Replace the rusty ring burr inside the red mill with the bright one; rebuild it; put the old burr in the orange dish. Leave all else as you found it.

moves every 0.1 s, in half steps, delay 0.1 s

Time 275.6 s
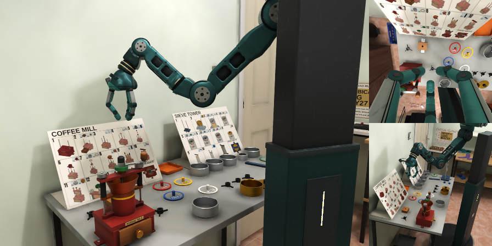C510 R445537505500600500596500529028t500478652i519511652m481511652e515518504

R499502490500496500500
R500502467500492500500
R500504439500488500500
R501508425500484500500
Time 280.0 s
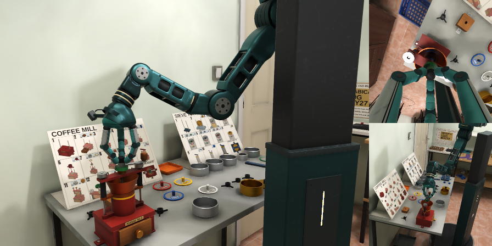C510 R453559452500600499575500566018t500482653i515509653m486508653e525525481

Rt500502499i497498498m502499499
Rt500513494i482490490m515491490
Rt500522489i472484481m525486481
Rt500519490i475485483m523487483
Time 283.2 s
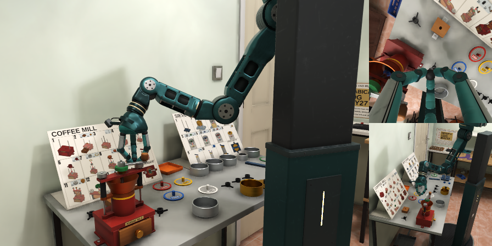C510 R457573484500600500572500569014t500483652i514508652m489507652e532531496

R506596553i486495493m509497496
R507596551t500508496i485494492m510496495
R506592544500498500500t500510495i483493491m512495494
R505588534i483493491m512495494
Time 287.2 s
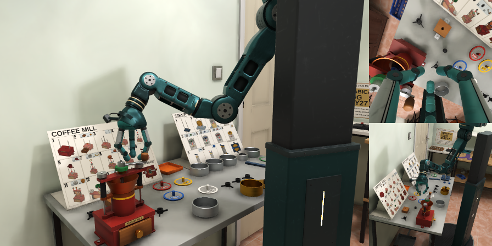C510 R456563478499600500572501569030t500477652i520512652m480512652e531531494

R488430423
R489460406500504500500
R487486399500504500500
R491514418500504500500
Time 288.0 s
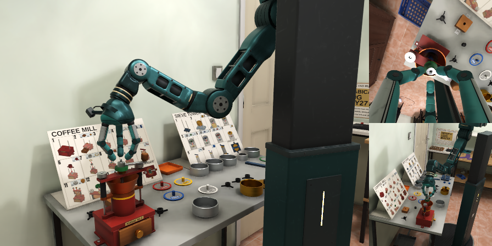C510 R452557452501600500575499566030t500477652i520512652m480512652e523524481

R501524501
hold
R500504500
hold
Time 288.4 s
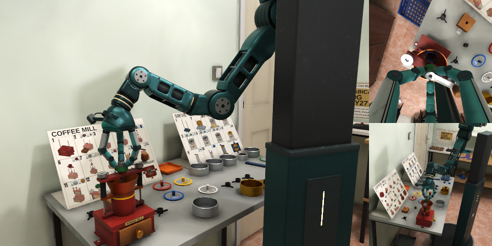C510 R452561452500600500575500566030t500477652i520512652m480512652e525525481

hold
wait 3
Rt500505500i496498500m504498500
Rt500510500i492495500m508495500
Rt500504499i494497498m505497498
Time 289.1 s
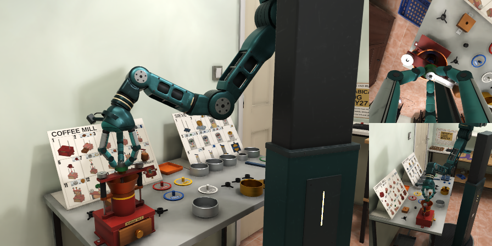C510 R452561452500600500575500566028t500478652i520511652m481511652e525525482

Rt500501500i499500500m501500500
Rt500505498i494497497m506497497
Rt500514494i485491492m516491492
Rt500521489i475486484m525486484
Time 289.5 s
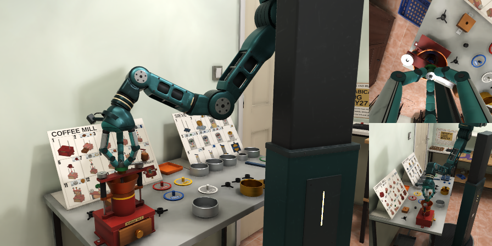C510 R452561452500600500575500566018t500483652i515509652m484509652e525525481

Rt500521489i475485483m526485483
R500490500t500520489
R500472500
R501458501
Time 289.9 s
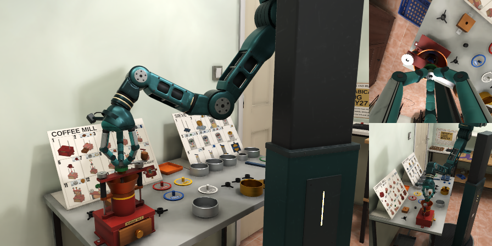C510 R452560452500600500575500566015t500485652i514508651m486508651e525525481

R501454504
R500460511500498500500
R501472524500496500500
R503486544500494500500
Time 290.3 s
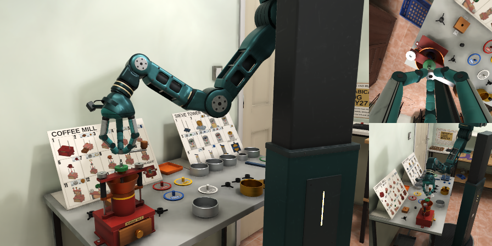C510 R452552453500600500574500567015t500485652i514508651m486508651e522523481

R504496562500492500500
R505508572501490499500
R505520572500490497500
R505538569499490499500
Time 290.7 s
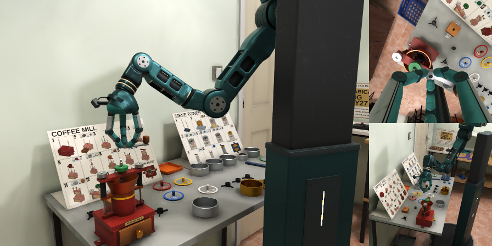C510 R453552466500600500570500571015t500485652i514508651m486508651e523525487

R505560569500490500500
R505576569501492499500
R505586567501492499500
R505590567500492500500
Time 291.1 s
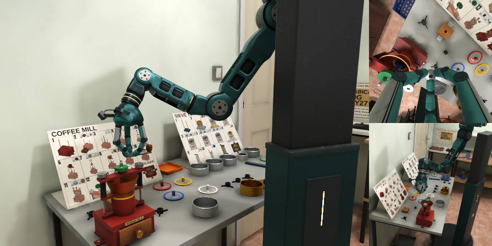C510 R454565480501600500565500576015t500485652i514508651m486508651e527528494

R504592568501492501500
R504592568501492501500
R504592568500492500500
R504592565500492500500
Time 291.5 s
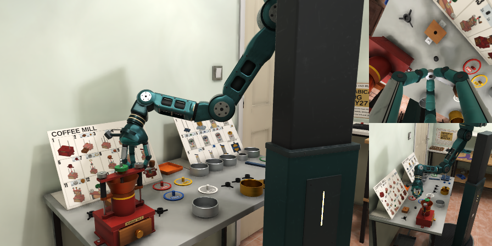C510 R455584494501600500561500580015t500485652i514508651m486508651e531530500

R504590560501494501500
R503584544501496501500
R502578526
R500566508500498500500
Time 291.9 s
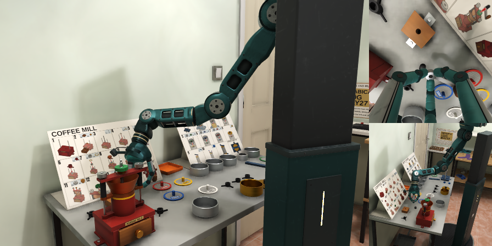C510 R456601504501600500558500582015t500485652i514508651m486508651e528528505

R501552501
R500538500
R500528500
R500518500
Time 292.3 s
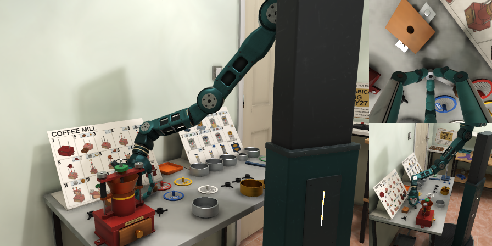C510 R456613506501600500557500582015t500485652i514508651m486508651e522524507

hold
Ri475487484m525487484
hold
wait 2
R501500499499500501500
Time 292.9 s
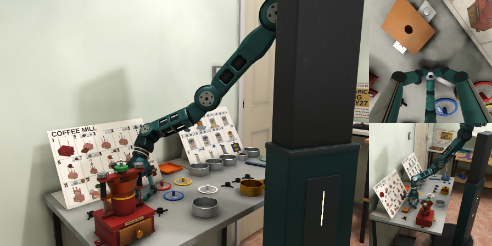C510 R455614506501600500557500582015t500485652i514508651m486508651e520522508

hold
hold
hold
R500502500t500510495i487493493m513493493
Rt500499500i499500500m501500500
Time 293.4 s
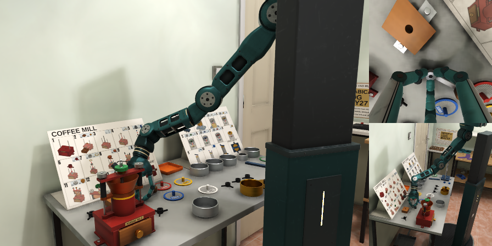C510 R456614506500600500557500582015t500485652i514508651m486508651e521523508

Ri501500500m499500500
Rt500499500i501501500m499501500
Rt500499500i501501500m499501500
R500498500t500498500i502501500m498501500
R500482500t500489500i508505500m492505500
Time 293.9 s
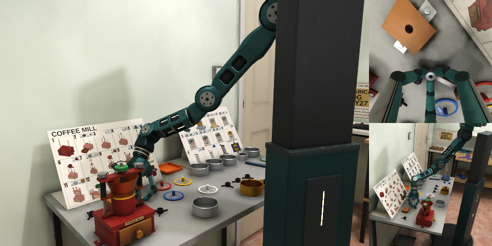C510 R456614505500600499557500582020t500483652i516509652m483510652e521522508

R499462499t500486500i511506500m490506500
R499436490t500490500i509505500
R501414477500502500500i505503501
R498406458500506500500
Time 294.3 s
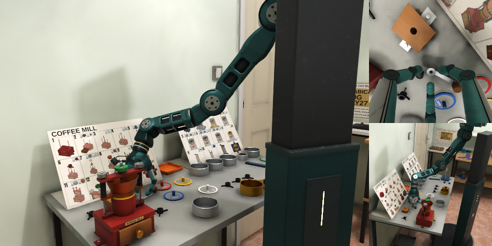C510 R455607505500600499557501582042t500470652i525514652m475514652e526527506

R497408439500508500500m500500501
R495408431501508499500
R495408431501508499500
R495410431500508500500
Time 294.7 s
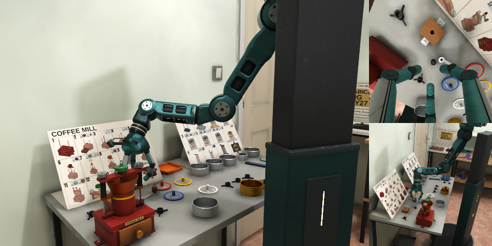C510 R455588494500600500561500579045t500470652i527516653m473515653e531530501

R496410429499508499500
R495408431499508499500
R494410429500510500500
R495418422500510500500
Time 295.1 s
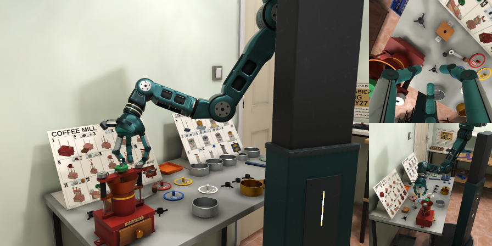C510 R454571481500600500565500576045t500470652i527516653m474515653e529529495

R495430414499512499500
R494450404499512499500
R494474404500514500500
R496508429500510500500
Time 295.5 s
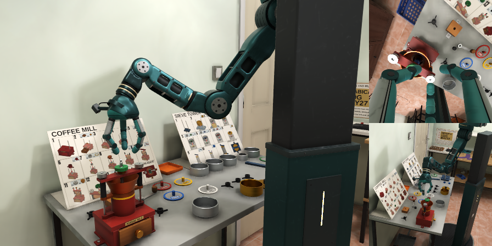C510 R453554462500600500571500570045t500470652i527516653m474515653e524525486

R500538462500506500500
R500548486
R499542499
R500532503
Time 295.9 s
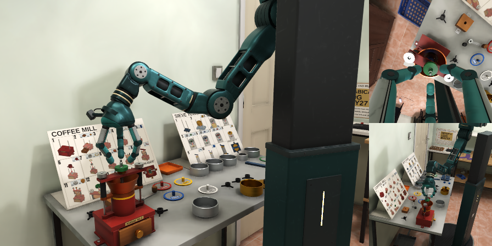C510 R452559451501600500575499566045t500470652i527516653m474515653e524525481

R501524501
R501514499
hold
hold
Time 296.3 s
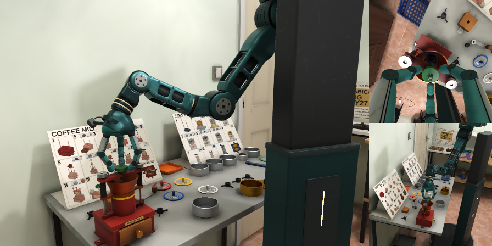C510 R452565452500600500575500566045t500470652i527516653m474515653e526526482

hold
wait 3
Rt500505501i495497500m506497500
Rt500510501i490494500m510494500
Rt500511500i490494500
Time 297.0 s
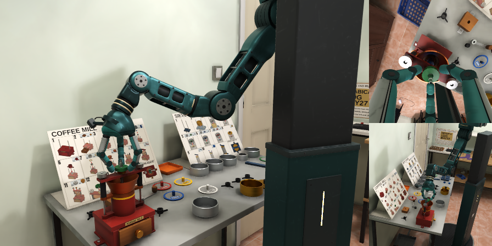C510 R452565451500600500575500566043t500470652i526515653m474515653e526526482

Rt500503498i495497498m505497498
Rt500505496i492495495m509495495
hold
R499490501
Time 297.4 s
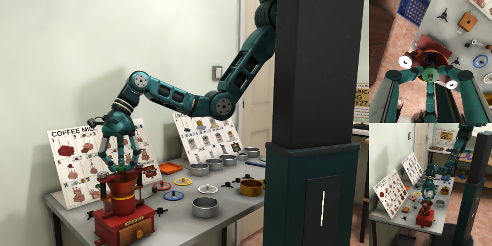C510 R452565452500600500575500566034t500475652i522513653m479512653e526526482

R500472500m507496497
R500454500
R501448501
R504452507
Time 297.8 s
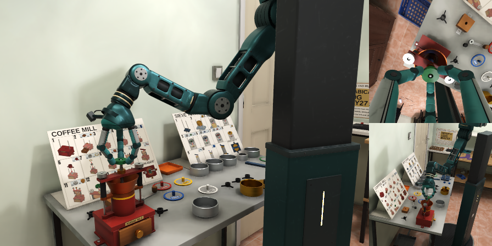C510 R452560452500600500575500566034t500475652i522513652m479512653e524525481

R505464517
R512482533
R520500550
R528516567
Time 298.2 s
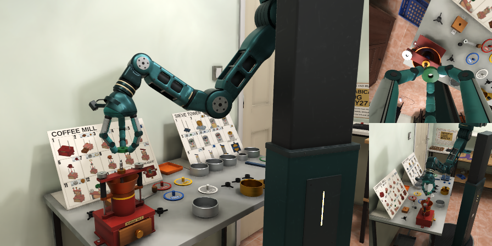C510 R453552455500600500575500566034t500475652i522513652m479512653e523524482

R533530582
R532542580
R526548566
R523556553
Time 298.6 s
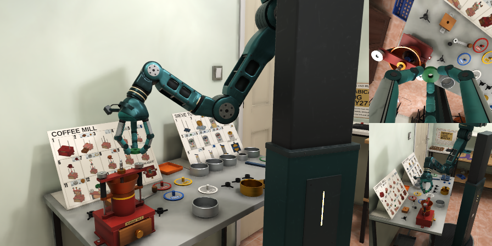C510 R460559472500600500575500566034t500475652i522513652m479512653e531530490

R520566547500502500500
R520578550
R521588554500504500500
R525594559
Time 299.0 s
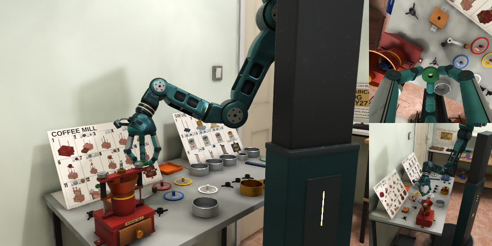C510 R464573482500600499576500565034t500475652i522513652m479512653e540535495

R525596559500504500500
R524596557501504501500
R521594552501504501500t500505499i493495497m508495496
R516588540
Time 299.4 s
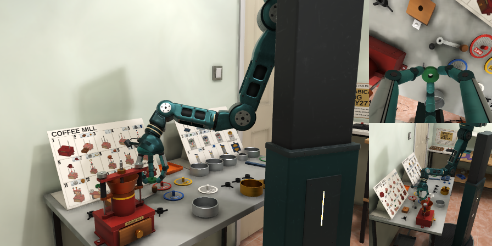C510 R469591493500600499577500563034t500475652i522513652m479512653e548538498

R508580523
R503568509
R501552501
R500538500
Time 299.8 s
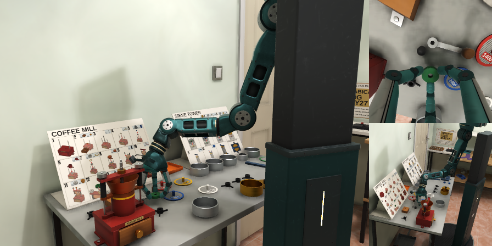C510 R471608499500600500578500563034t500474652i522513652m479512652e549538500

R500528500
R500518500
hold
hold
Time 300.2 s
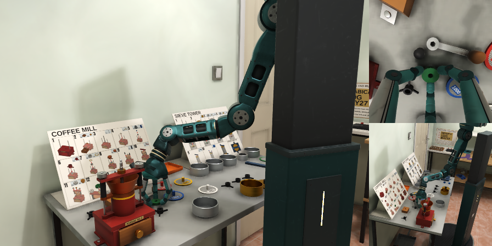C510 R471614499500600500578500563034t500475652i522513652m479512652e547537500

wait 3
Rt500505498i493495497m507495497
hold
hold
Rt500503499i497497499m503497499
Rt500500501i499500500m501500500
Rt500499500i501500500m499500500
Rt500498500i501501500m499501500
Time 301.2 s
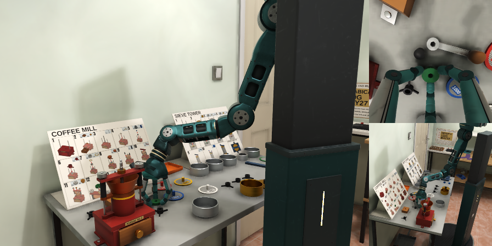C510 R471614499500600500578500563034t500474652i522513652m479512652e547537500

Rt500497500i502501500m498501500
R500498500t500497500i502501500m498501500
R500484500i503502500m497501500
R500464500i501501500
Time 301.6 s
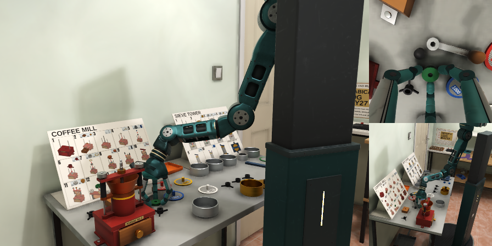C510 R471614499500600500578500563039t500471653i524514653m477514653e547537500

R496438493
R492418483
R484408466
R477408453
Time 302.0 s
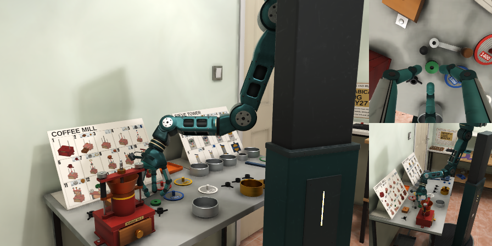C510 R470605498499600500578501563042t500470653i526515653m475515653e549538499

R469408447
R469408447499498499500
R470406445
R470406445
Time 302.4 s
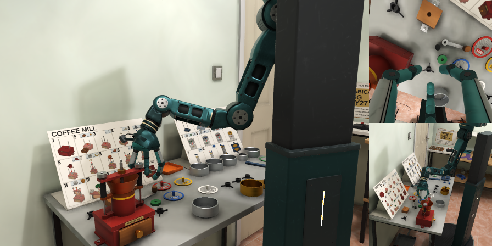C510 R465583487500600500578500563043t500470653i526515653m475515653e544536497

R470408445
R471410443
R465424434500502500500
R458438421
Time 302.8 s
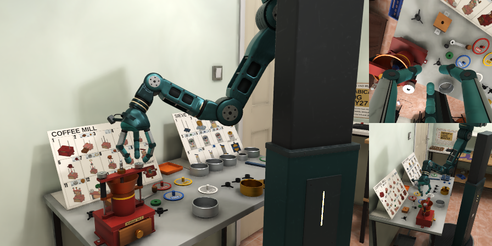C510 R459564475500600500577500563043t500470653i526515653m475515653e533532492

R454458411501504499500
R450470407500504500500
R450488404500506500500
R452504408499506501500
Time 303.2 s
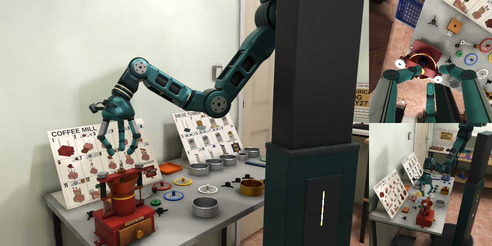C510 R449554458501600500579500561043t500470653i526515653m475515653e522523483

R464526427499506501500
R476542454
R488546478
R497538494
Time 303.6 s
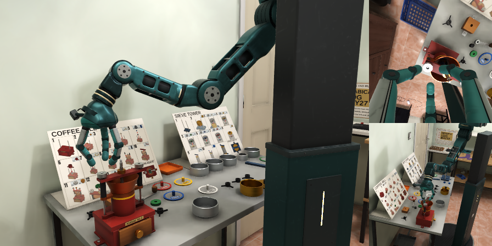C510 R441558442501600500581499558043t500470653i526515652m475515653e516516475

R501530501
R501524501
R501514501
hold
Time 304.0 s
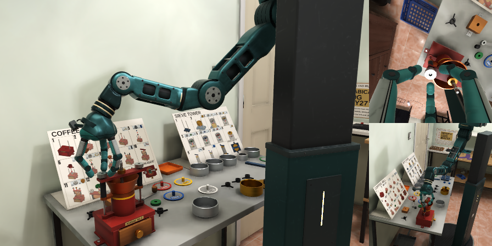C510 R441565442500600499581500558043t500470653i526515652m475515653e516516475

hold
hold
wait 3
Rt500506500i495497500m505497500
Rt500512500i490494500m510494500
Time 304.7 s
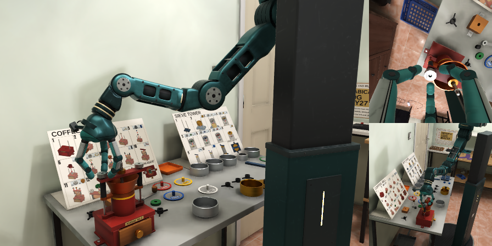C510 R441566442500600499581500558042t500470653i526515652m475515653e517517475

Rt500513500i489494500m511494500
Rt500506500i495497500m505497500
R500500500t500504498i496498498m504498498
Rt500507495i492495494m509495494
Rt500511494i487493492m513493492
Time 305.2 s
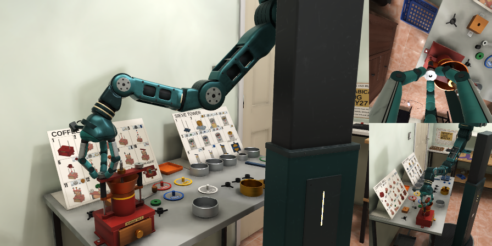C510 R441566442500600499581500558023t500480653i517510653m483510653e517517475

Rt500510495m512493493
R500498500500496500500i489494495
R500496500500488500500
R500496500500480500500
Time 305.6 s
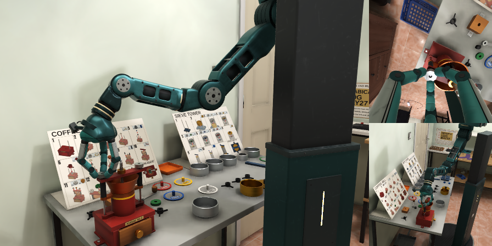C510 R441566442500600499581500559021t500481652i516509651m484509651e516517475

R500498500500472500500
R500498500500466500500
R500498500500462500500t500506498i493496497m507496497
R500498500500462500500
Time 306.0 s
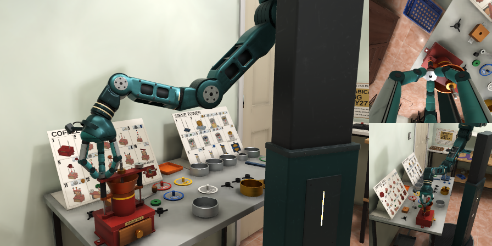C510 R441566442500600500571500571021t500481652i516509652m484509652e515515476

R500498500500464500500
R500498500499470501500t500506497
R501498501499476501500
R500498500500484500500
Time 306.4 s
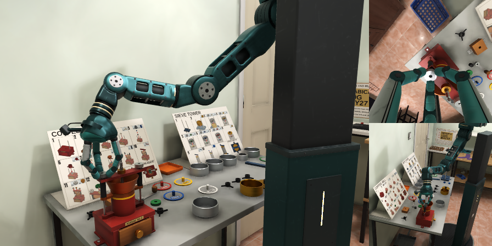C510 R441566442500600500548500588021t500481652i516509652m483510652e512513477

R500498500
R500498500500498500500
Ri493495496m508494495
Rt500508497i491495496m510494495
Rt500509496i490494494m511493494
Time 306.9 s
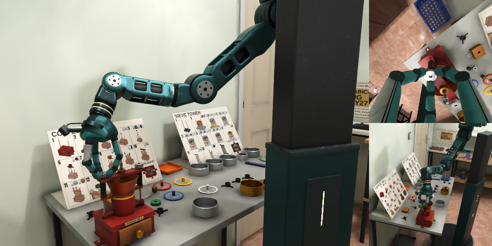C510 R441566442500600500542500591021t500481652i516509652m484509652e511512477

Ri489494494m512493494
hold
R501496501
Rm512492494
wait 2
Rt500505498i495497497m506496497
R503496503t500501500i499500500m500500499
R511496517500508500500t500499500i501500500m499501500
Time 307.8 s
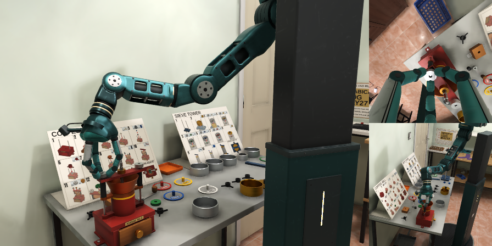C510 R441566442500600500542500591021t500481652i516509651m484509652e511512477

R520496527500518500500t500499500i501501500m499501500
R534500504501524499500t500500499i502501500m498501500
R538502473501526499500t500504497i503502500m497502500
R507502452500524497500i503502500m496502500
